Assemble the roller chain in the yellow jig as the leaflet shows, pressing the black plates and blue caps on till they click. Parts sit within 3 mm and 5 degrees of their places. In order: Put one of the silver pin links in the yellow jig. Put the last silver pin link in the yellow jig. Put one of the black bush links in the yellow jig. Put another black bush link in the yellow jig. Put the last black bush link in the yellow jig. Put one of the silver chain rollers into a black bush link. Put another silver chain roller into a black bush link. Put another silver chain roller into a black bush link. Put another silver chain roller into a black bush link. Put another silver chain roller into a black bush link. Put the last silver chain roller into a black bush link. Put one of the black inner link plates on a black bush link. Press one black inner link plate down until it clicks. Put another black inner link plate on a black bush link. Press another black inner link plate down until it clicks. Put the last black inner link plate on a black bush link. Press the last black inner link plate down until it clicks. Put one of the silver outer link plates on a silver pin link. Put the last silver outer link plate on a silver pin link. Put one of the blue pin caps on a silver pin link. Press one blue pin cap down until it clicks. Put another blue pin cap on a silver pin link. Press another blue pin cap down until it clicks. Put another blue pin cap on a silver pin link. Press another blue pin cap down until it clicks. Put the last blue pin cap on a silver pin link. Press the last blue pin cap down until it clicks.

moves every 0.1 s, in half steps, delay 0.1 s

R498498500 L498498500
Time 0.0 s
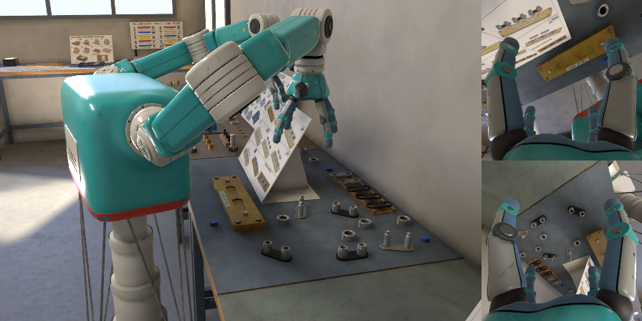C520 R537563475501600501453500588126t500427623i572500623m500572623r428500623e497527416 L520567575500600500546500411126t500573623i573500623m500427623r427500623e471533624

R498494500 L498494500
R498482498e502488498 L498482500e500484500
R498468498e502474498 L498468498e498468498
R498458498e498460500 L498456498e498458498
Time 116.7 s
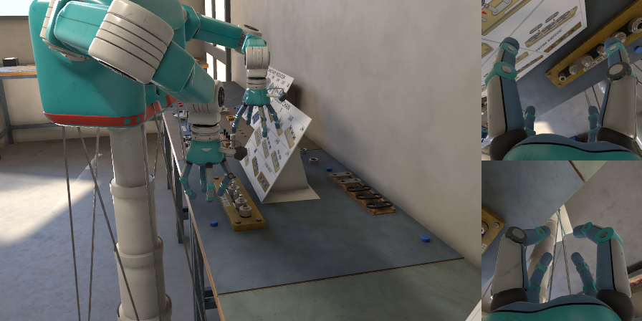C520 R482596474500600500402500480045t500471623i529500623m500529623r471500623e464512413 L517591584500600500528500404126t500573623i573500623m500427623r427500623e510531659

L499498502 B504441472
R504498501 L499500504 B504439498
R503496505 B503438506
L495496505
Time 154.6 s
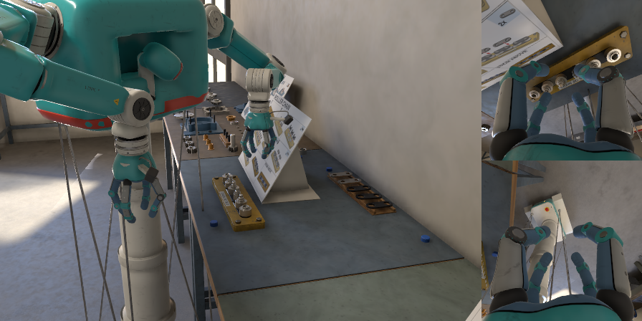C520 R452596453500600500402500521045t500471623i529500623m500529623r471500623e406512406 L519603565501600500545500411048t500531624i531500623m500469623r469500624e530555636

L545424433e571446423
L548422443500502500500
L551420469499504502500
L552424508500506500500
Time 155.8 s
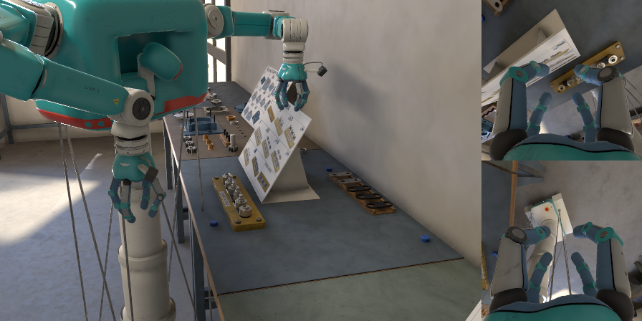C520 R452596453500600500402500521045t500471623i529500623m500529623r471500623e406512406 L542571580500600500538500407048t500531624i531500623m500469623r469500624e532515652

L507494553500502500500e456472535
L508494549500502500500e458520534
Re500502500 L507494551e455548537
L510492561500502500500e446556538
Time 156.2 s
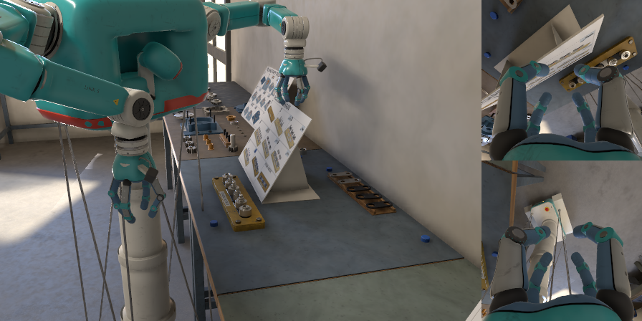C520 R452596453500600500402500521045t500471623i529500623m500529623r471500623e406512406 L544570592500600499536499407048t500531624i531500623m500469623r469500624e522508661

L514490586
L517486603503502499500
L517486610503504499500
L517488608
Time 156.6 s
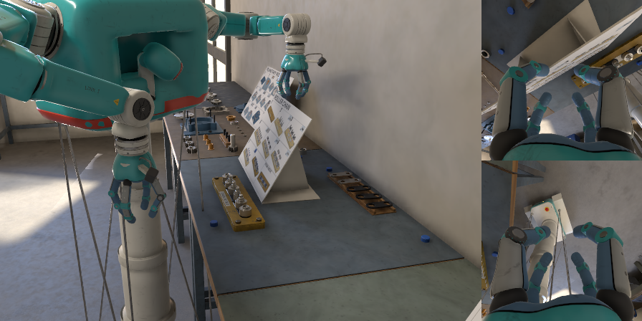C520 R452596453500600500402500521045t500471623i529500623m500529623r471500623e406512406 L547568610500600499535500406048t500531624i531500623m500469623r469500624e506521670

L520488607500504500500
L519488608
L519488608501504498500
L519494608503504499500
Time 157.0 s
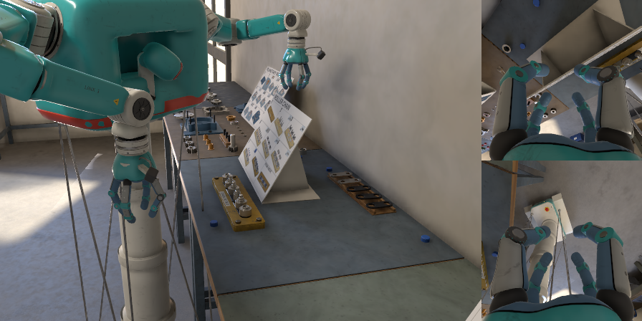C520 R452596453500600500402500521045t500471623i529500623m500529623r471500623e406512406 L551566633500600499532499405048t500531624i531500623m500469623r469500624e492526674

L520504607502504501500
L522520601500504500500
L524542593501504498500
L525564581503504499500
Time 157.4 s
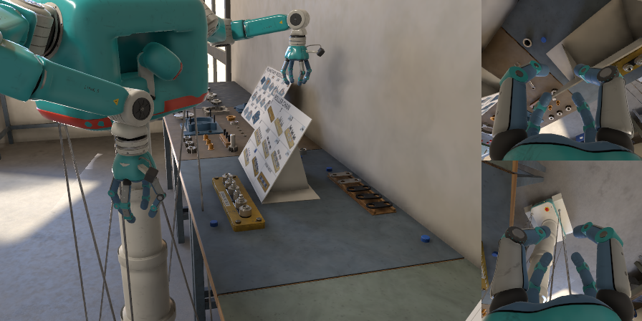C520 R452596453500600500402500521045t500471623i529500623m500529623r471500623e406512406 L555567657500600499530499404048t500531624i531500623m500469623r469500624e486526676

L522580563502506501500
L523592550
L522598540501504498500
L520598534501504498500
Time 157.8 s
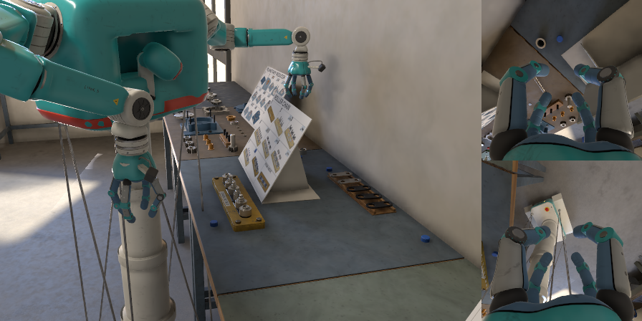C520 R452596453500600500402500521045t500471623i529500623m500529623r471500623e406512406 L560585672499600499527500404048t500531624i531500623m500469623r469500624e488530674

L520598533
L520600533500502500500
L518600532501504498500e537554468
L517598529501504498500e539556463
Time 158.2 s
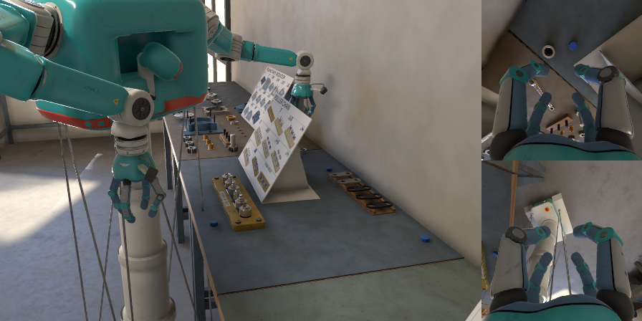C520 R452596453500600500402500521045t500471623i529500623m500529623r471500623e406512406 L565607679499600499524499403048t500531624i531500623m500469623r469500624e494539670

L514594522e542550458
L509584516e542542458
L505572510502502501500e537534460
L501548504
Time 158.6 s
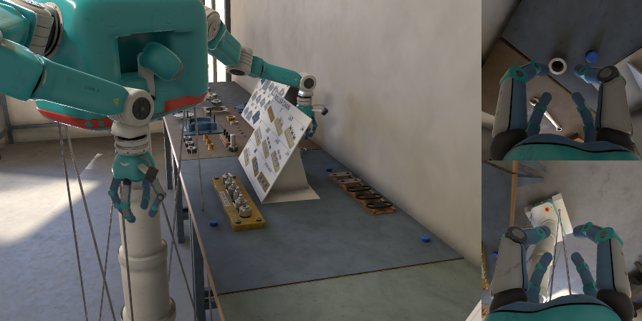C520 R452596453500600500402500521045t500471623i529500623m500529623r471500623e406512406 L568628684500600499523499403048t500531624i531500623m500469623r469500624e504550661

L499520502
hold
hold
hold
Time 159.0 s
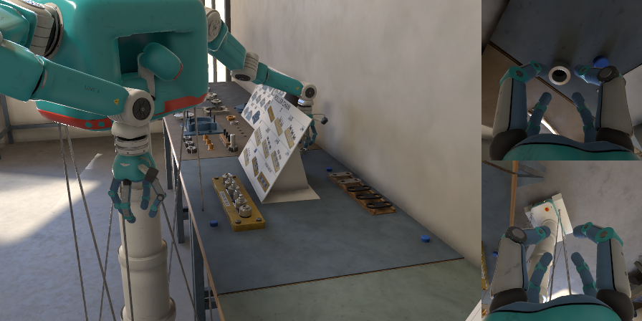C520 R452596453500600500402500521045t500471623i529500623m500529623r471500623e406512406 L568635685499600500522500402048t500531624i531500623m500469623r469500624e507553657

hold
hold
L499498502
hold
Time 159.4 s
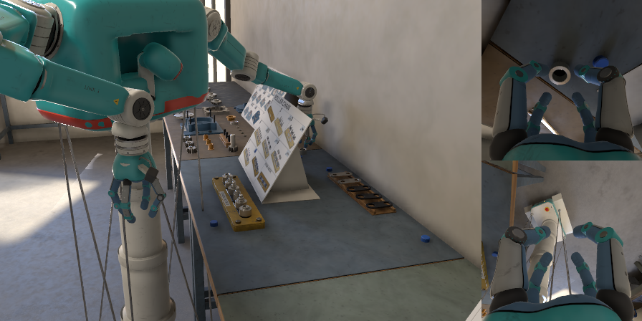C520 R452596453500600500402500521045t500471623i529500623m500529623r471500623e406512406 L568635685499600500522500402048t500531624i531500623m500469623r469500624e507553657

hold
L501512503501500498500
L502528505
L501534503
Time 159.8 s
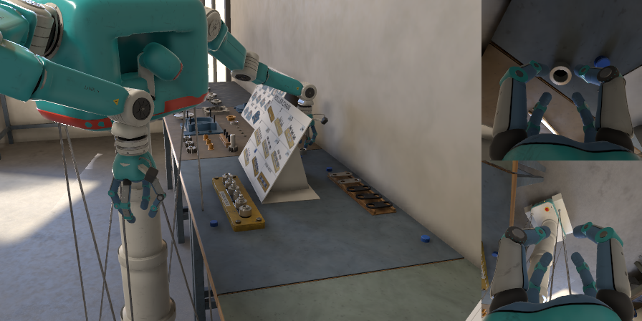C520 R452596453500600500402500521045t500471623i529500623m500529623r471500623e406512406 L568636685500600500522500402048t500531624i531500623m500469623r469500624e508554657

L500532500
L499528497
hold
hold
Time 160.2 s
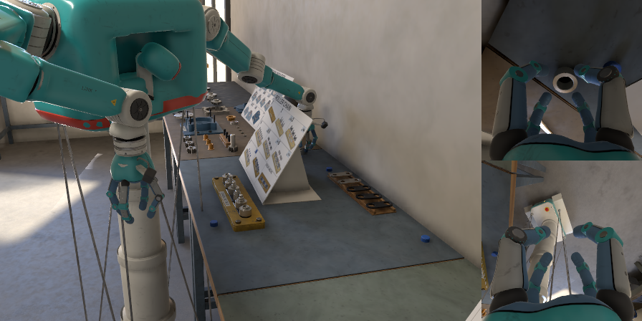C520 R451596453500600500402500521045t500471623i529500623m500529623r471500623e406512406 L569640686501600501522501402048t500531624i531500623m500469623r469500624e515555651

Lt500495500i495500500m500505500r505500500
Lt500491500i491500500m500509500r509500500
L493514495t500494498i492500498m500508498r508500498
Lt500497500i497500500m500503500r504500500
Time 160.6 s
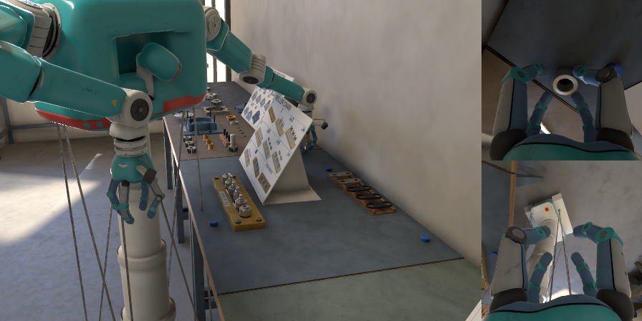C520 R451596453500600500402500521045t500471623i529500623m500529623r471500623e406512406 L569641686501600501522501402041t500527624i528500623m500472624r472500624e515555651

Lt500498499i498500499m500502499r503500499
Lt500493498i492500497m500509497r509500497
Lt500491497i489500496m500512496r512500496
hold
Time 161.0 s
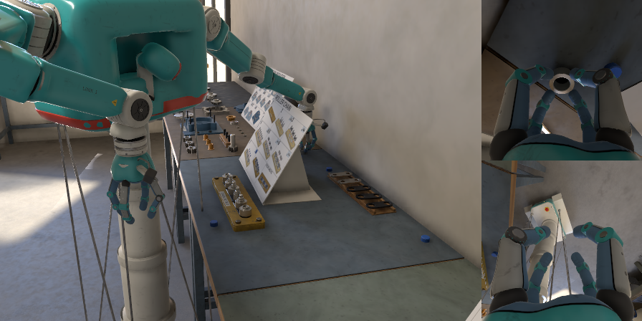C520 R451596453500600500402500521045t500471623i529500623m500529623r471500623e406512406 L569641686501600501522501402032t500523623i523500622m500477622r477500623e515555651

Lt500496499i496500499m500505498r506500498
Li497500499
Li496500499m500506498r505500498
Lt500499500i494500498m500507497r507500497
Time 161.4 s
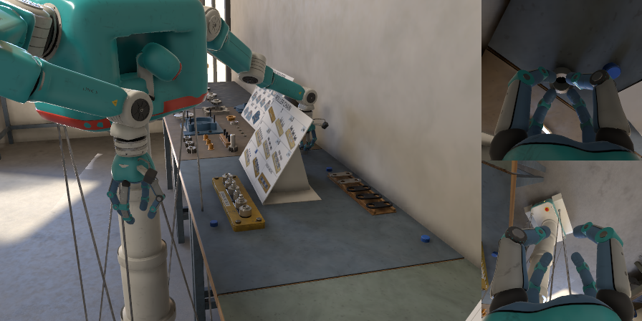C520 R451596453500600500402500521045t500471623i529500623m500529623r471500623e406512406 L570640686501600501522501402023t500517621i519500621m500480622r480500622e514555652

Li493500497m500508497r508500497
Lt500498499m500509497
L492508497t500501500i496500498m500505498r505500498
L492498497t500506501i503500500m500498500r498500500
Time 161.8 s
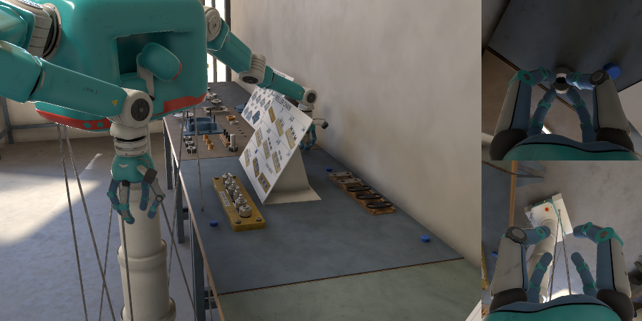C520 R451596453500600500402500521045t500471623i529500623m500529623r471500623e406512406 L570640686501600501522500402023t500516621i519500621m500480622r480500622e514555652

L491488501t500513503i511500502m500489502r489500502
L491478501t500513502i513500502m500487502r488500502
L496474501i510500502
L500476500m500495500r495500500
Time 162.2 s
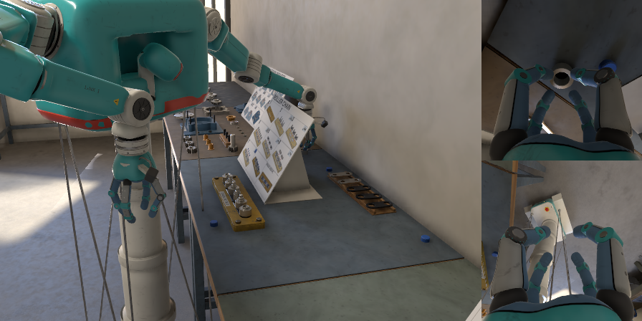C520 R452596453500600500402500521045t500471623i529500623m500529623r471500623e406512406 L569638686500600500522500402040t500527623i526500622m500474623r474500623e510554655

L501486498t500501500
hold
hold
hold
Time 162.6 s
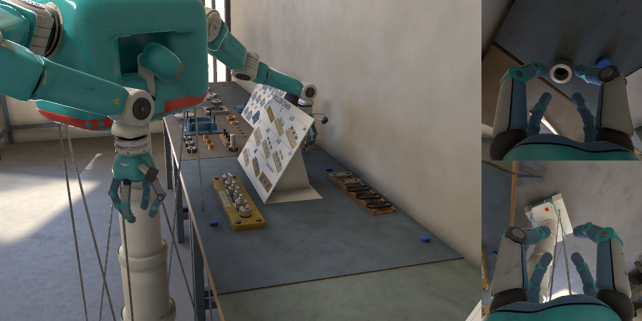C520 R452596453500600500402500521045t500471623i529500623m500529623r471500623e406512406 L569635685500600500522500402048t500531623i531500623m500469623r469500623e508553657

hold
hold
L499500502
hold
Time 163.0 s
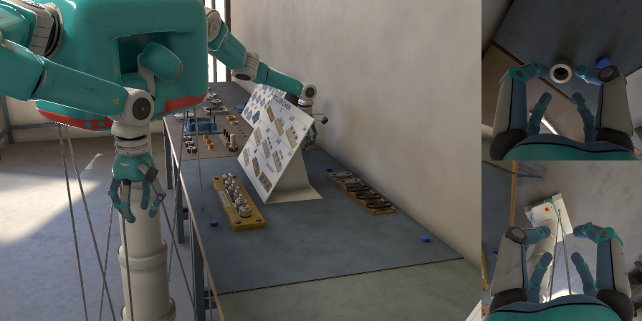C520 R452596453500600500402500521045t500471623i529500623m500529623r471500623e406512406 L569635685500600500522500402048t500531623i531500623m500469623r469500623e508553657

hold
hold
hold
Le502488505
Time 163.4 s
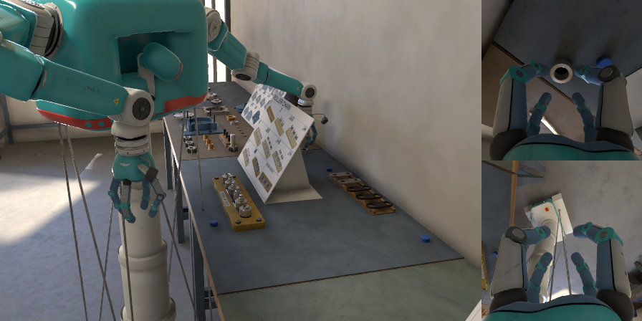C520 R452596453500600500402500521045t500471623i529500623m500529623r471500623e406512406 L569635686500600500522500402048t500531623i531500623m500469623r469500623e508553657

Le507476511
Le509472512
Le510474508
Le511474506
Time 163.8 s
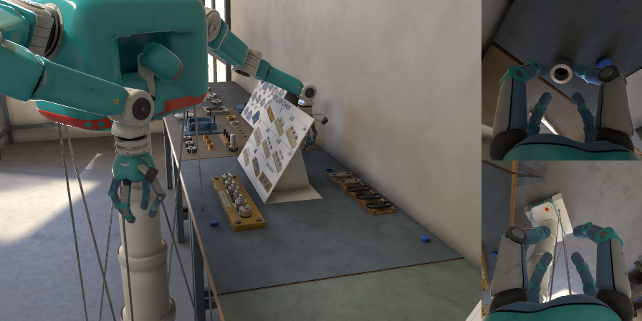C520 R452596453500600500402500521045t500471623i529500623m500529623r471500623e406512406 L569635685500600500522500402048t500531623i531500623m500469623r469500623e510549659

Le513474505
Le514476503
Le515478499
Le516478497
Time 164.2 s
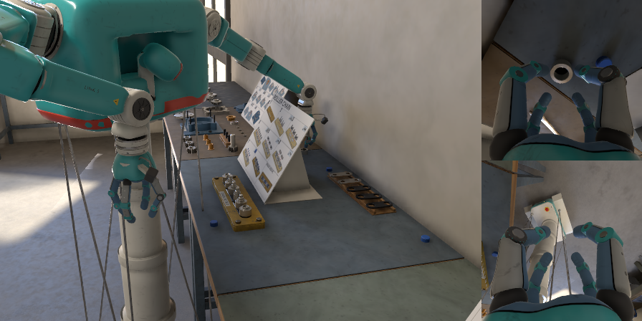C520 R452596453500600500402500521045t500471623i529500623m500529623r471500623e406512406 L569635685500600500522500402048t500531623i531500623m500469623r469500623e512543660

L499496502e515480499
Le516482497
Le517482495
Le517484493
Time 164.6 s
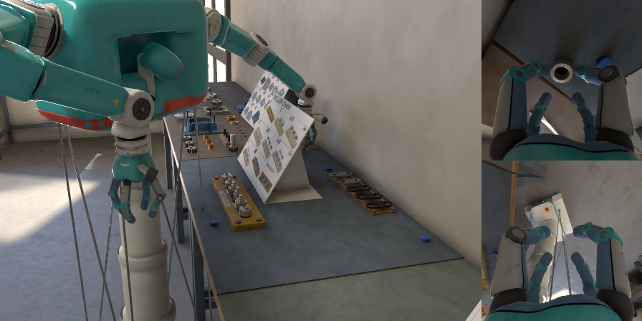C520 R452596453500600500402500521045t500471623i529500623m500529623r471500623e406512406 L568635685500600500522500402048t500531623i531500623m500469623r469500623e516539660

Le515486493
Le515486493
Le513488492
Le516490491
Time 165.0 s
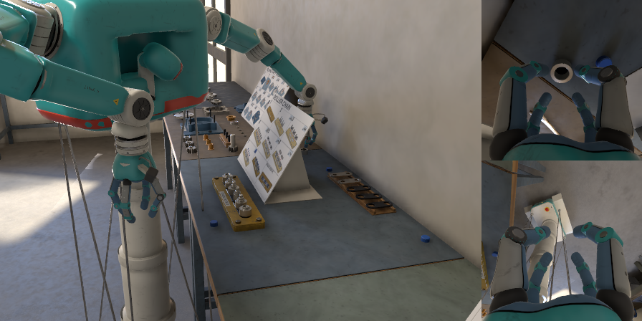C520 R452596453500600500402500521045t500471623i529500623m500529623r471500623e406512406 L569635685500600500522500402048t500531623i531500623m500469623r469500623e520535659

Le514490490
L499498502
L499498502
hold
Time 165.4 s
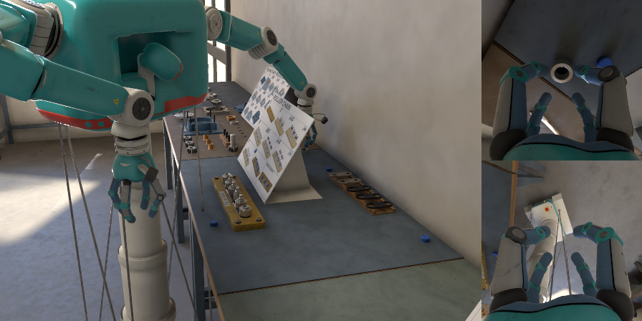C520 R452596453500600500402500521045t500471623i529500623m500529623r471500623e406512406 L569635685500600500522500402048t500531623i531500623m500469623r469500623e522534657

hold
L501512496508500496500
L505528493512500496500
L503534492510500497500
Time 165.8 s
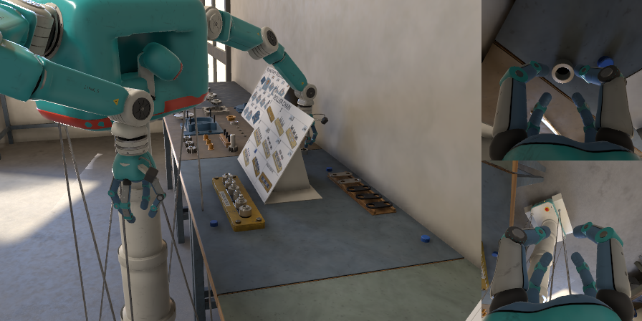C520 R452596453500600500402500521045t500471623i529500623m500529623r471500623e406512406 L569636685501600502522502402048t500531623i531500623m500469623r469500623e523534657

L501532498
L499518502
hold
hold
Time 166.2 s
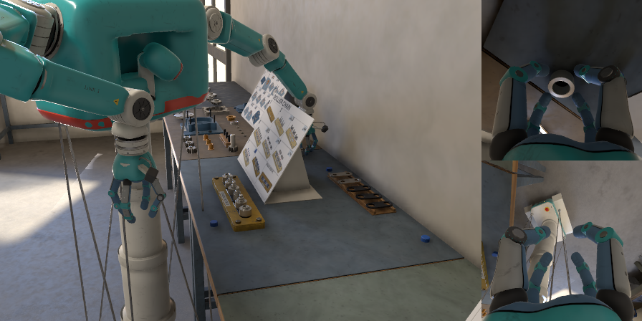C520 R452596453500600500402500521045t500471623i529500623m500529623r471500623e406512406 L569643685502600506522506403048t500531623i531500623m500469623r469500623e523540654

Lt500496500i495500500m500504500r504500500
Lt500489500i489500500m500511500r511500500
Lt500496499i493500498m500506499r506500499
Lt500498500i497500500m500502500r502500500
